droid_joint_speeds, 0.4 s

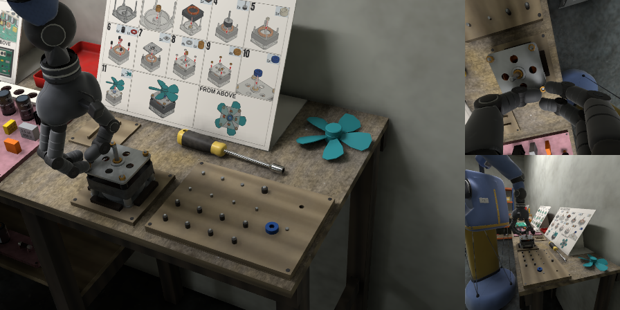R joints 120 18 -117 127 -61 13 -24, 557 3 66, -1 -1 -100, -77 -63 1, 0, tips 0 -13 159, 15 13 161, -15 5 157. Torso joints 574. Camera 787 -917 766, 2 79 -62, 99 -9 -7

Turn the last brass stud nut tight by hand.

[0.07, -0.02, -0.09, 0.03, 0.10, 0.01, -1.72, 0.94, 0.000, -0.008, 0.000, 0.000, 0.003, -0.001, 0.000, 0.019, 0.005, 0.000]
